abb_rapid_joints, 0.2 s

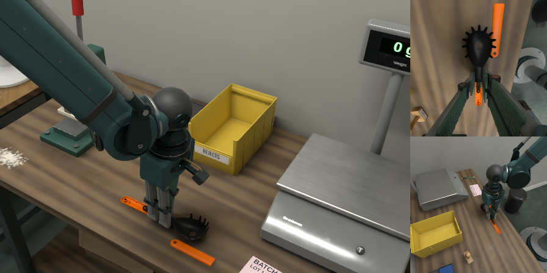R joints -20 34 148 7 93 -114, 676 274 36, -9 9 -99, -72 -69 0, 20. Torso joints 143. Camera 605 -470 825, 18 77 -61, 97 -22 0
MoveAbsJ [-20.1,33.9,148.5,6.7,93.0,-113.5], vmax, fine, tool0;
g_MoveTo 20.3;
Set_torso [142.8];

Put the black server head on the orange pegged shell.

MoveAbsJ [-20.3,35.5,146.9,8.5,93.4,-113.3], vmax, fine, tool0;
g_MoveTo 0.0;
